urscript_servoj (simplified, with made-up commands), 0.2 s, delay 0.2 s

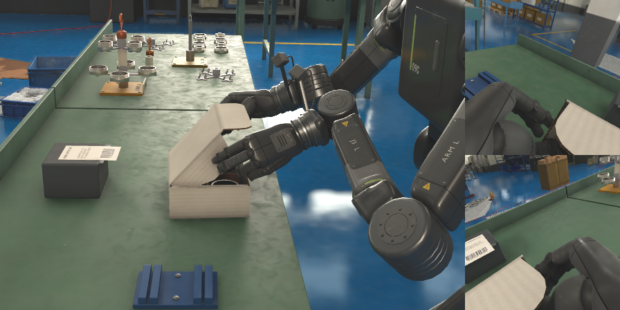R joints 30 29 -55 131 -21 -101 124, 455 -126 112, 69 33 -65, 51 -85 11, 3, tips 15 39 123, 26 60 127, 6 54 123, -10 43 55, -22 42 51. L joints 40 25 -70 127 -20 -100 132, 451 49 112, 66 -44 -60, -62 -77 -12, 9, tips 17 -36 125, 26 -61 128, 6 -59 123, -10 -43 56, -22 -41 51. Torso joints 291. Base. Camera 552 1104 548, -10 -92 -37, -100 9 3
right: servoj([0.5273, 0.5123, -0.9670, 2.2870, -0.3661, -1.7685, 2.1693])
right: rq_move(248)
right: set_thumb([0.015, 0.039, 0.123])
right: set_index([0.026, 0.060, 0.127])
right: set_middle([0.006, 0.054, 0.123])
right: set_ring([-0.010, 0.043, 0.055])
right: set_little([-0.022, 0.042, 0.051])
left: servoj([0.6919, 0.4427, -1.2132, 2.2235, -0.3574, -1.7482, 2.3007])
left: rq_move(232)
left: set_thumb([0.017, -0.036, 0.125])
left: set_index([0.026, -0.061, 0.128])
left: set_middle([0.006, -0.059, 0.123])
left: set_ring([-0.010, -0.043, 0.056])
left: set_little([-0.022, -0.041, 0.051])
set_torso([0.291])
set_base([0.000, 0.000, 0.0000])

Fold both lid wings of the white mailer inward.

right: servoj([0.5293, 0.5125, -0.9659, 2.2812, -0.3540, -1.7630, 2.1633])
right: rq_move(255)
right: set_thumb([0.017, 0.047, 0.121])
right: set_index([0.023, 0.051, 0.124])
right: set_ring([-0.011, 0.043, 0.056])
right: set_little([-0.021, 0.041, 0.051])
left: servoj([0.6914, 0.4505, -1.2056, 2.2393, -0.3343, -1.7499, 2.2857])
left: rq_move(218)
left: set_thumb([0.017, -0.034, 0.125])
left: set_index([0.027, -0.064, 0.128])
left: set_middle([0.006, -0.062, 0.123])
left: set_ring([-0.010, -0.043, 0.055])
left: set_little([-0.021, -0.041, 0.051])
set_base([0.000, 0.000, 0.0002])
